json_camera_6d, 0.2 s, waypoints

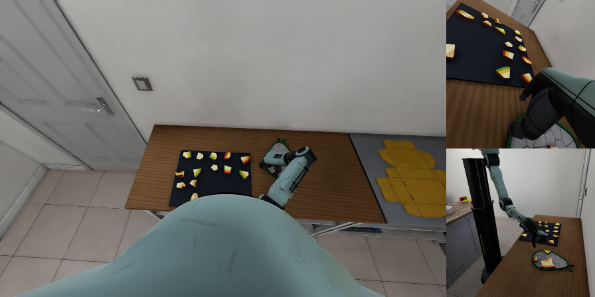R 257 125 986, 1 58 81, -81 -47 35, 35, tips 19 19 149, 20 93 150, 8 52 90, -13 49 80. Base. Camera 1802, 0 -55 -83
{"arm": {"position": [0.257, 0.125, 0.986], "rotation": [-0.580, 0.668, -0.466, -0.814, -0.466, 0.345], "gripper": 0.035, "thumb": [0.019, 0.019, 0.149], "index": [0.020, 0.093, 0.150], "middle": [0.008, 0.052, 0.090], "ring": [-0.013, 0.049, 0.080]}, "base": [0.000, 0.000, 0.000]}

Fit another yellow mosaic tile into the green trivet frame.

{"arm": {"position": [0.206, 0.126, 0.985], "rotation": [-0.300, 0.784, -0.543, -0.954, -0.244, 0.174], "gripper": 0.035, "thumb": [0.019, 0.019, 0.149], "index": [0.019, 0.094, 0.150], "middle": [0.007, 0.052, 0.089], "ring": [-0.013, 0.049, 0.080]}, "base": [0.000, 0.000, 0.000]}
